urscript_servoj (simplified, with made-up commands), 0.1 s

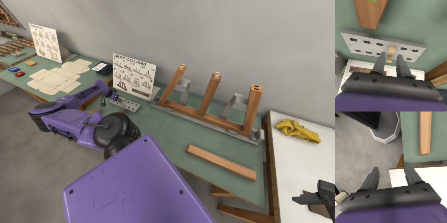R joints 121 63 61 118 79 110 -104, 390 -244 282, -26 5 -97, 86 47 -20, 68. L joints 99 130 59 80 -68 -55 -11, 153 767 77, 31 17 -94, -46 89 0, 33. Torso joints 756. Base. Head 52 54. Camera 95 58 743, 36 46 -81, 79 -62 0
right: servoj([2.1174, 1.1023, 1.0559, 2.0590, 1.3863, 1.9151, -1.8080])
right: rq_move(72)
left: servoj([1.7366, 2.2693, 1.0361, 1.3889, -1.1886, -0.9582, -0.2003])
left: rq_move(166)
set_torso([0.756])
set_base([0.000, 0.000, 0.0000])
set_head([0.9076, 0.9417])

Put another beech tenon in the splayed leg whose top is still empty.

left: servoj([1.7431, 2.2657, 1.0241, 1.3844, -1.1916, -0.9500, -0.2030])
set_base([0.000, 0.000, 0.0002])
